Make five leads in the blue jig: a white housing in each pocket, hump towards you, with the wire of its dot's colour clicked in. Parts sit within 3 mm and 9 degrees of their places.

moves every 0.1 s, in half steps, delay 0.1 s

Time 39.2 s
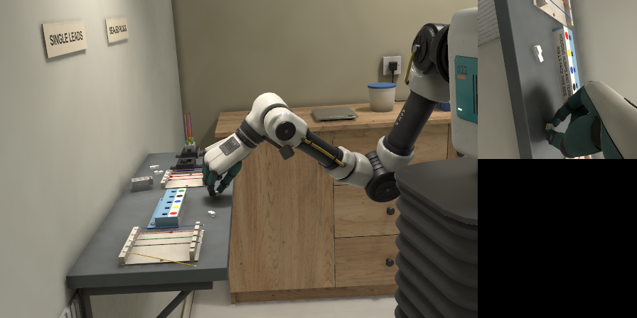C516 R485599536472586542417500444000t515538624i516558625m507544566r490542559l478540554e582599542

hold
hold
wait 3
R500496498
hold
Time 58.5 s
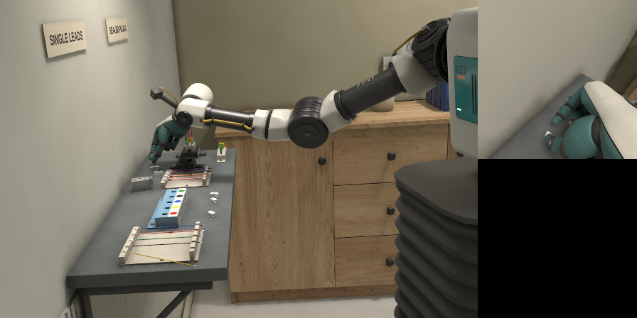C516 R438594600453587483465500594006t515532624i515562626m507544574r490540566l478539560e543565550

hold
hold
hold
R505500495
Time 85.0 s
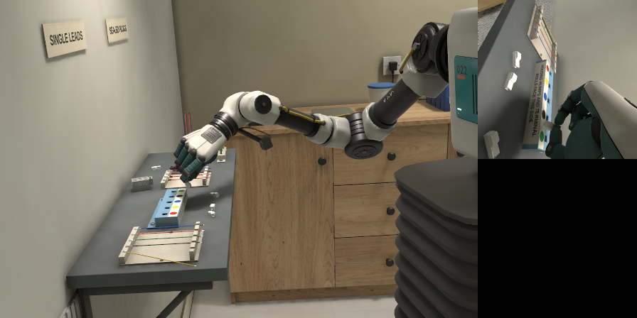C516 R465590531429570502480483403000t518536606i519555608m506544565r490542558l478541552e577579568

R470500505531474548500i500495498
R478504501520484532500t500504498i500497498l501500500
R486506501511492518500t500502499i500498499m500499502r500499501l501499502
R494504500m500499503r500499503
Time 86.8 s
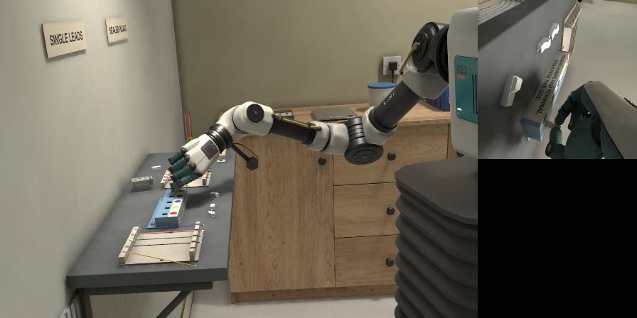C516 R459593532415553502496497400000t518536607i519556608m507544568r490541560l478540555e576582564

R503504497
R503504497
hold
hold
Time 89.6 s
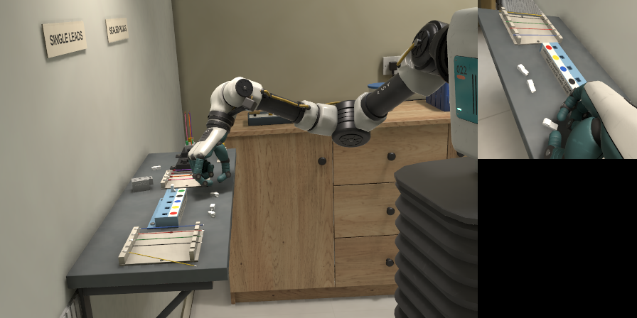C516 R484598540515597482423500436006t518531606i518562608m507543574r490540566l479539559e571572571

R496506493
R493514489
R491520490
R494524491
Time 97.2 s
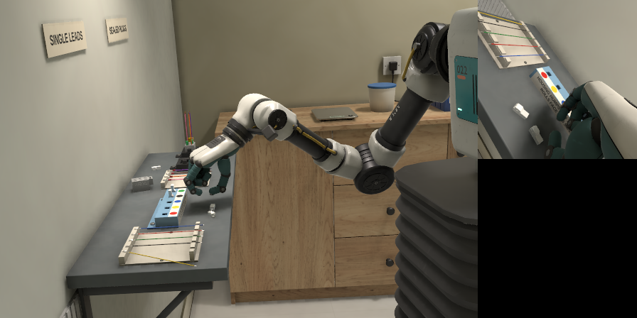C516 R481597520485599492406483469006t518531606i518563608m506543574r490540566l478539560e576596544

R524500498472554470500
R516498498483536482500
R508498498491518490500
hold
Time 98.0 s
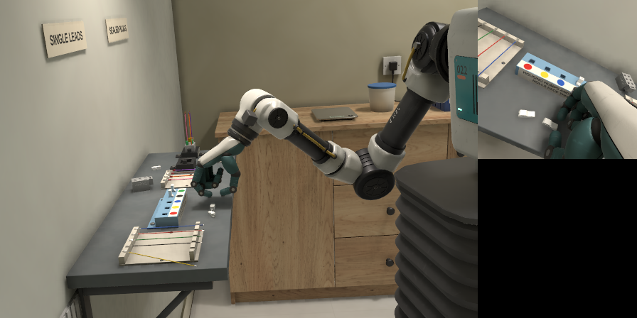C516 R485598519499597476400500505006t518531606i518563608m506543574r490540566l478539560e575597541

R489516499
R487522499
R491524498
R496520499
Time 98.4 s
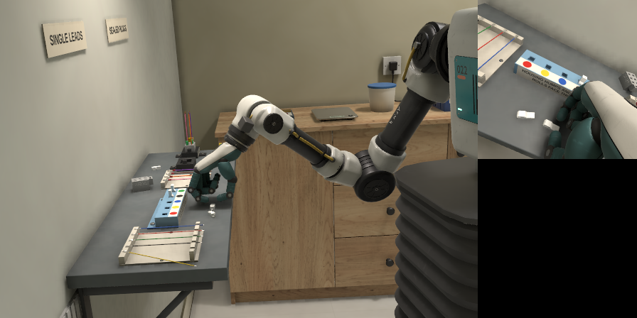C516 R483602519499597476400500505006t518531606i518563608m506543574r490540566l478539560e575597539

R500512498
R501506498
hold
hold
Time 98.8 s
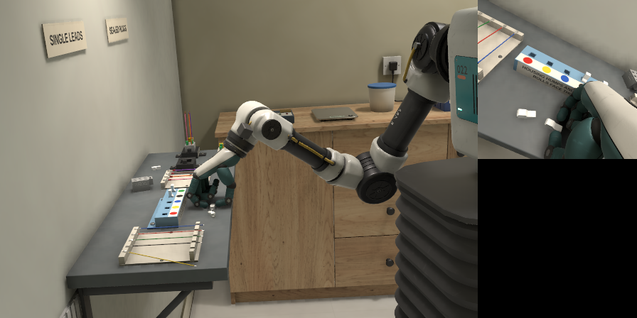C516 R482604519499597476400500505006t518532606i518563608m506543574r490540566l478539560e576598539

Rt500505500i501495500
hold
Ri501495500
R502500500i500495500
Ri500495500
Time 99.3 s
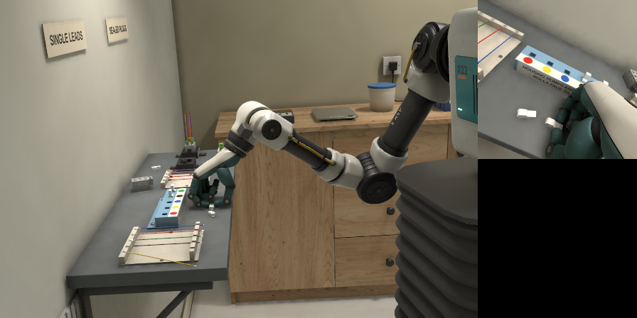C516 R482604519499597476400500505000t518536606i519558608m506543574r490540566l478539560e576598539

Rt500498499i500499499
Rt500501498i500498498m500500498r500500498l501500498
Rt500502498m500500497r500500497
Rt500504499i500497499m500500497r500500497l501500497
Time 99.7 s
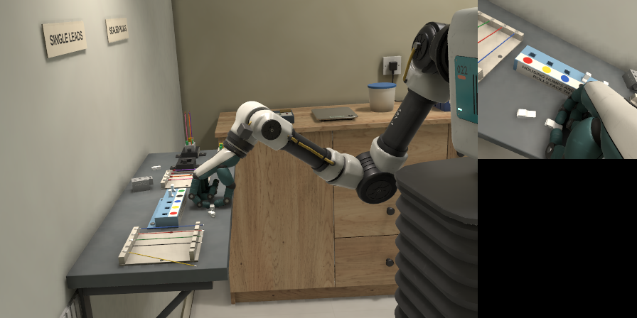C516 R482604519499597476400500505000t518535605i519556607m506543573r490540565l479539559e576598539

Rm500500497r500500497
Ri501496499m500500497r500500497l501500497
R503494497m500500497r500500497
R501490498500498502500m500500497r500500497l500500498
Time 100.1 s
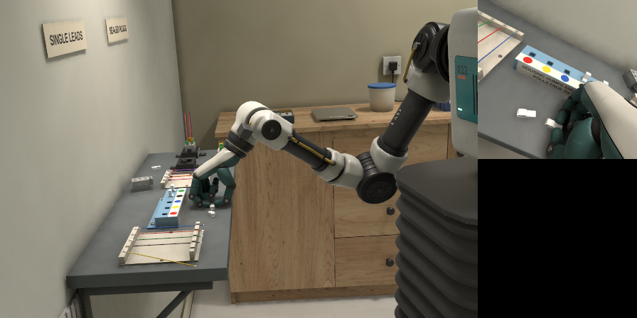C516 R482604519499597476400500505000t518536605i519556607m506543569r490540561l479539555e576598539

R497480497504490507500t500504498m500500497r500501497l500500498
R492470494511478512500t500503500i500497499m500500497l500501498
R485464491520460522500t501502500i500498499m500501499r499502499l500501499
R481464488528446530500m500501501r499501501l500501501
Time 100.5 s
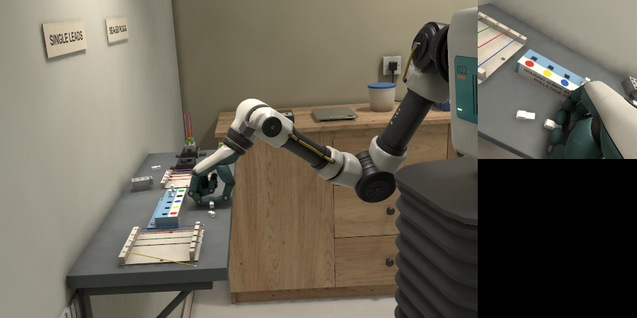C516 R481601519496598480400495495000t517536606i519556608m506544565r490541558l479540553e575597540

R476468487534436537500m500500502
R474472486537430542500t500502499
R472474488540428546500t500503498i500497498
R472476488543430547500m500500499
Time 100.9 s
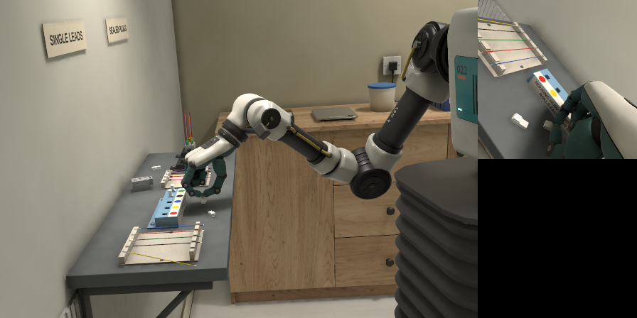C516 R475595518475597498417477449000t518536606i519556608m506544567r490542559l478541554e573595543

R473478490544434551500t500504498i501496498r500500499l500500499
R473480490545438555500m500501498r500501498l500501498
R471482491547440556500m500501498
R469484493547444558500t501505498m500501498r500501498l500501498
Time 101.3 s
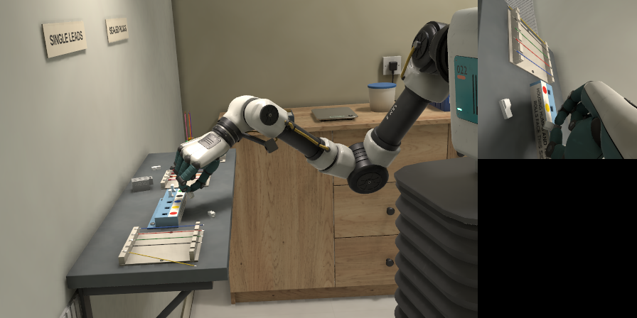C516 R468591516442581507457476413000t518536606i519555608m506544565r490542558l478541552e573593546

R468492496542452553500i500495498
R470500497534460547500
R477504498523474533500
R483506498514484521500t500504498i501496498m500500499
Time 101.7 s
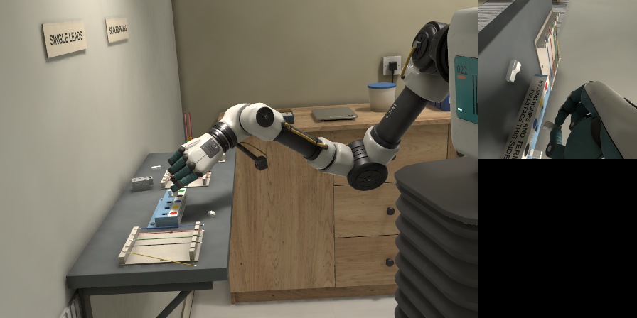C516 R461589515417555503492493401000t518536606i519555608m506545564r490543556l478542551e573592548

R491506496t500503498i501498498m500500501r500500501l501499501
R497502497503498503500m500499502r500499502l501499502
R501498498m500499503r500499503l501499503
Rt500502499m500499503
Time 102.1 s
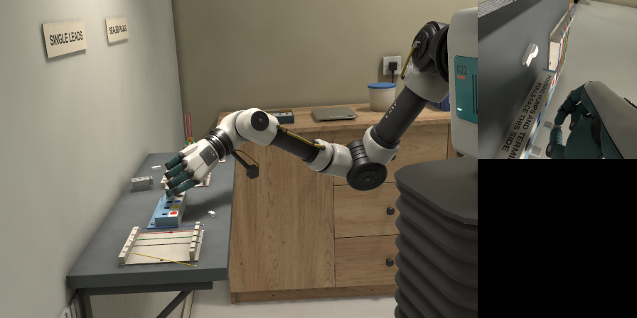C516 R458591515413550501496497400000t518536606i519556608m506544565r490542558l478541552e573593547

hold
hold
R502500500497502497500
R502504500494504493500
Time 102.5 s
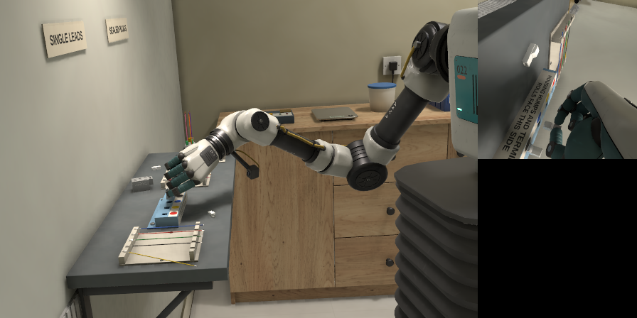C516 R458591515413550502496497400000t518536606i519556608m506544567r490542559l479541554e573593547

R502504500
R502502500
R502502500
R501502498
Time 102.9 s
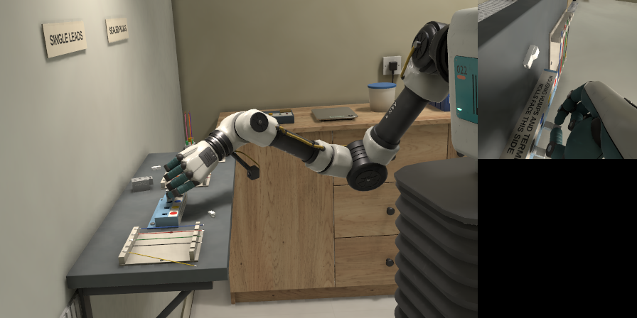C516 R458592515415552502494494400000t518536606i519556608m506544567r490542559l479541554e573593547

R501502498
R500502498
R501502498
R501502498
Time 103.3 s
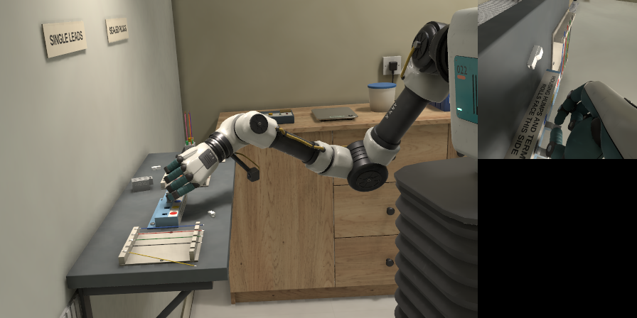C516 R458593515415552502494494400000t518536606i519556608m506544567r490542559l479541554e573593547

R503504497
R504504499
hold
hold
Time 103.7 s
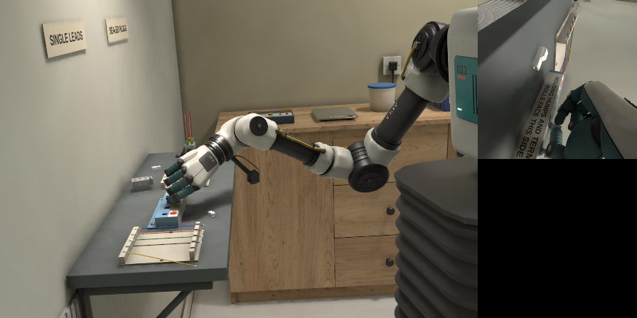C516 R458595515415552502494494400000t518536606i519556608m506544567r490542559l479541554e574594547

R501496498
hold
hold
Rt500501500i500499500
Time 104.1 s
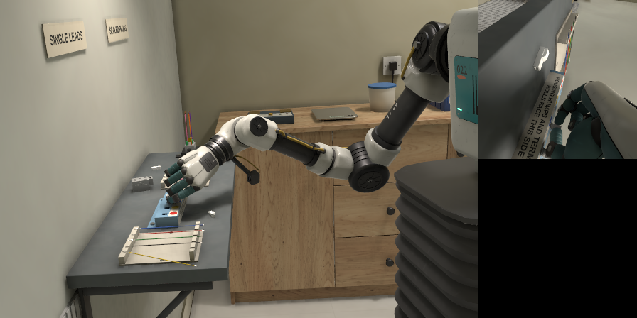C516 R458595515415552502494494400000t518536606i519556608m506544567r490542559l479541554e574594546

R504494499t501500500i500499500
Rt500498500i500502500
R506494499t500495501i500505500
R508492498498500499500t499496500i499506500m500500501r500500501l500500501
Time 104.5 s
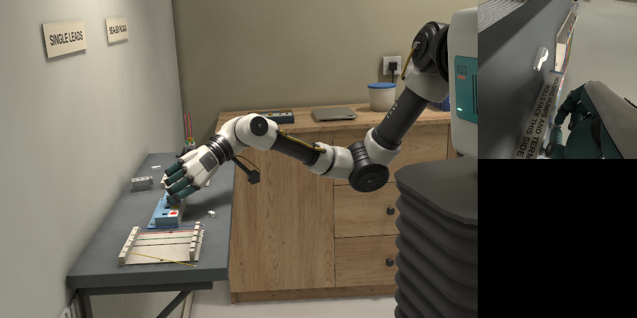C516 R459595515415552502494494400000t518535606i519556608m506544567r490542559l479541554e574593547

R514488497497502497500i499505500m500500504r500499503l500499502
R523486494490508484500m500500505r500498503l500499504
R533486492482516469500m500500505r500498503l501498503
R540490488469528450500r500499503l501499503
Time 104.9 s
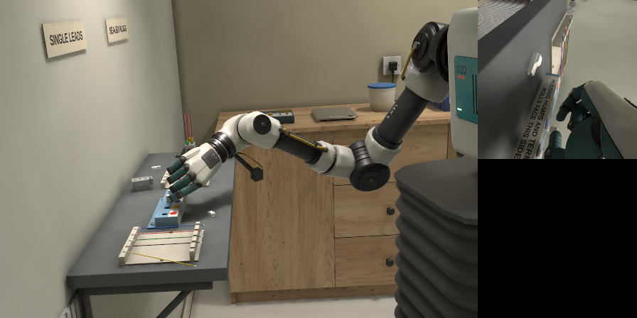C516 R462593515419558502490490401006t517531606i518562608m506543572r490540562l478540557e575593548

R542496487461538435500
R544502487455548427500m500500501
R544504487454554425500r500501501
R545506489457560426500
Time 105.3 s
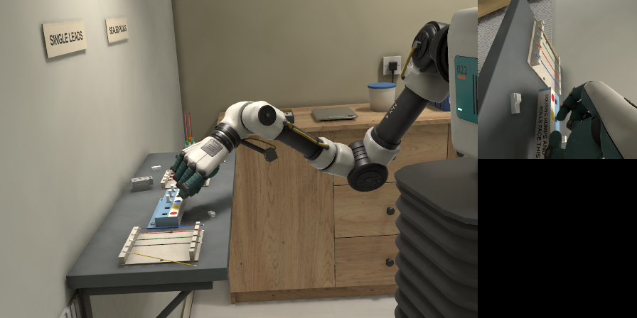C516 R471595513452588500457476413006t517531606i518563608m506543574r490540565l479539559e572593546

R543506491462564429500
R541506492465564433500
R535506493471558441500
R528504495479546456500
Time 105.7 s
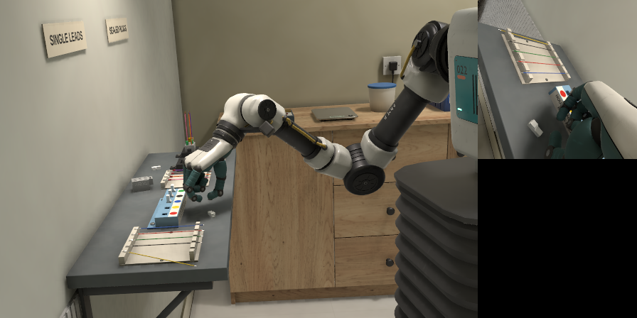C516 R481597511494599486417487446006t517531606i518563608m506543574r490540566l479539559e570594542

R517500496486530470500
R509498496494516485500
hold
hold
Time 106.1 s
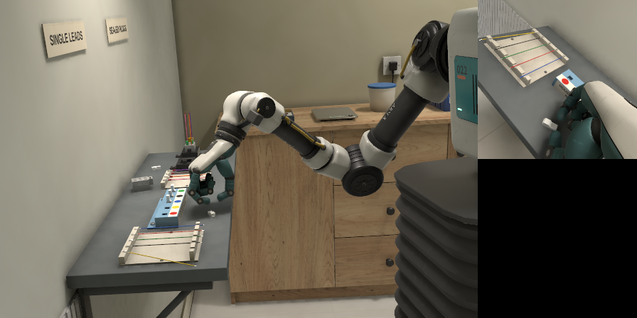C516 R484598510509597477407500463006t517531606i518563608m506543574r490540566l479539559e569594541

R504496499
hold
hold
hold
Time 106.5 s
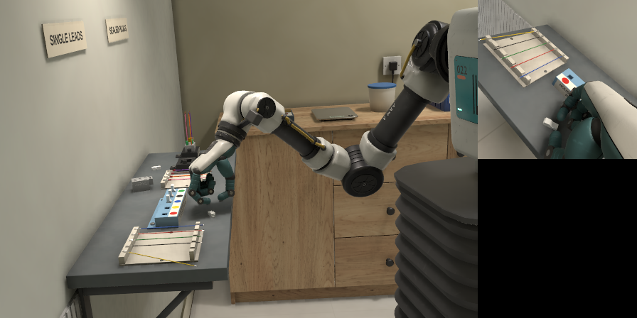C516 R485598510509597478407500463006t517531606i518563608m506543574r490540566l479539559e569594541

R497502497
R493506496
R490514492
R488520493
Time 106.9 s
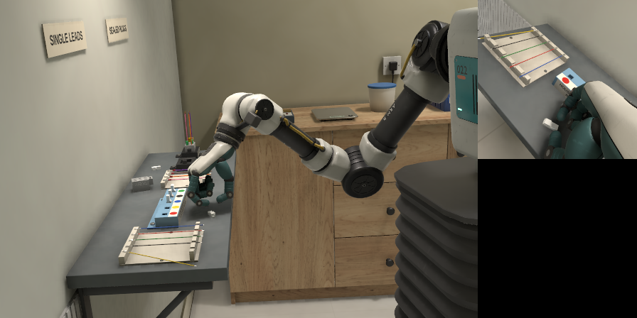C516 R483599510509597478407500463006t517531606i518563608m506543574r490540566l479539559e568594539

R492524494
R495520497
R500514498
R501506498
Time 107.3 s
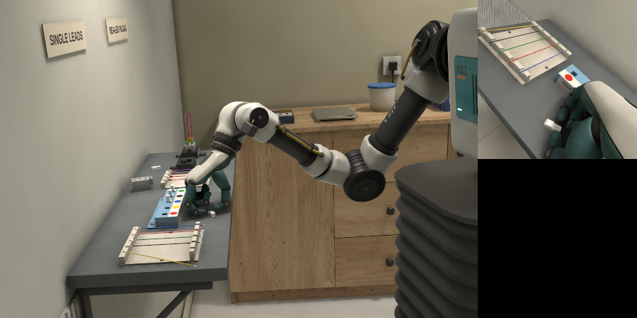C516 R482604509509597478407500463006t517531606i518563608m506543574r490540566l479539559e569596537

hold
hold
Rt500505500i500495500
hold
Ri500495500
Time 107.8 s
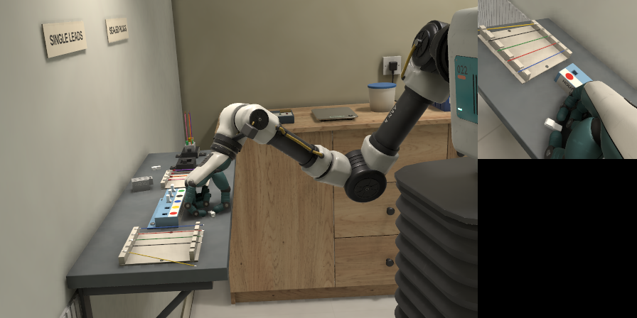C516 R482604509509597478407500463003t517534606i518560608m506543574r490540566l479539559e569596536

R502500500i500495500
hold
Rt500498500i500499500
Rt501501498i501498498m500500497r500500498l500501498
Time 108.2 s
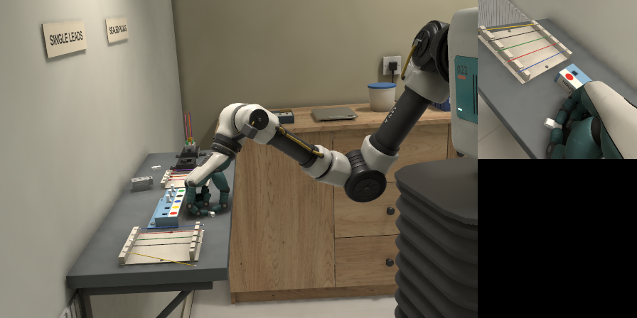C516 R482604509509597478407500463000t517536606i518556608m506543574r490540566l479539559e569596536

Rt501502498r500500497l501500497
Rt501504499i501496499m500500497r500500497l501500497
Rm500500497r500500497l501500497
R503496497m500500497r500500497
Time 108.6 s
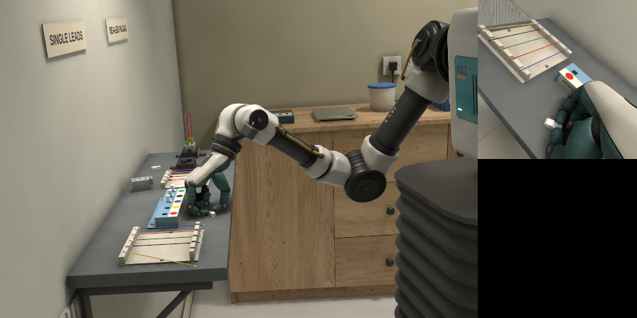C516 R482604509509597478407500463000t518536605i519556607m506543571r490540562l479539556e569596537

R503494497t500504499m500500497r500500497l500500498
R499484496501496506500i500496498m500500497r500500497l500500498
R495472495505486513500i500496498m500500497l500500498
R488464495513474528500t500502499i500497499r500501499l500501499
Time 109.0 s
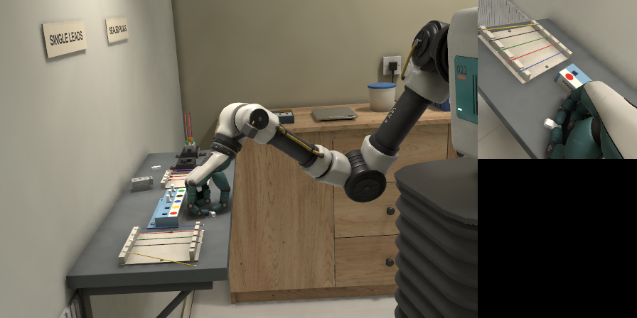C516 R481603509507597478408498461000t518536606i519556608m506544567r490540559l479539553e569595537

R480460493518460541500i500498499m500501500r499502500
R475464490526448553500r499501501l500501501
R470466489531442560500m500500501
R468472489535442566500t500503499i500497499
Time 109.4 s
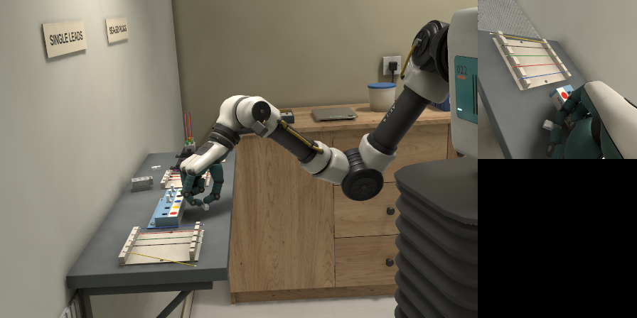C516 R476596508482598491426481435000t518536606i519556608m507544566r490541559l479540553e568595537

R469474491537444567500i501496498
R468476494542448568500t500504498m500501499r500501499l500500499
R468478494544450569500m500501498r500501498l500501498
R468486494544456567500m500501498
